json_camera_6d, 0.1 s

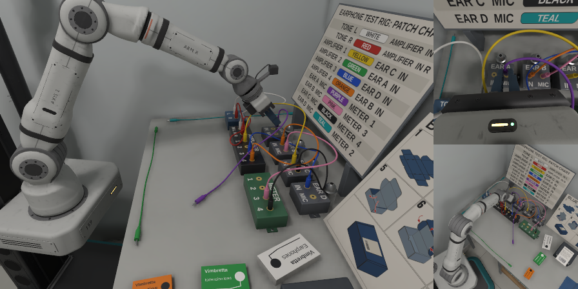R 186 -77 860, 63 58 51, 21 50 -84, 10. Camera 1281, -1 -85 -53
{"arm": {"position": [0.186, -0.077, 0.860], "rotation": [0.746, -0.636, -0.196, 0.210, 0.504, -0.838], "gripper": 0.010}}

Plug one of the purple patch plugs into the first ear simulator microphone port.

{"arm": {"position": [0.186, -0.070, 0.865], "rotation": [0.747, -0.636, -0.196, 0.210, 0.504, -0.838], "gripper": 0.000}}
